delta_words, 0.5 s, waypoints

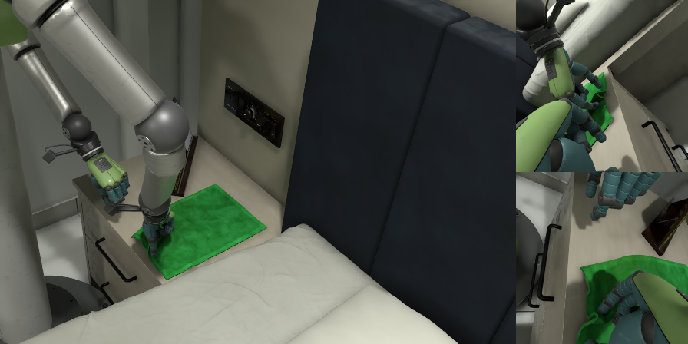R -166 1093 1068, 8 98 -20, -14 22 97, 20, tips 15 22 124, 15 71 125, 7 44 74, -10 40 66, -22 39 59. L -292 1059 1181, 17 98 -2, -71 14 69, 20, tips 15 -23 124, 15 -71 125, 7 -44 74, -10 -40 66, -21 -39 60. Camera 1577, 6 61 79, 100 -9 0

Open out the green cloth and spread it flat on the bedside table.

R left 1 up 16 away 1 tipaway 0 open 1t500499500i500501500m500500500r500500500l500500500 L left 9 up 18 away 17 close 1t500500500i500501500m499500499r500500500l500500499
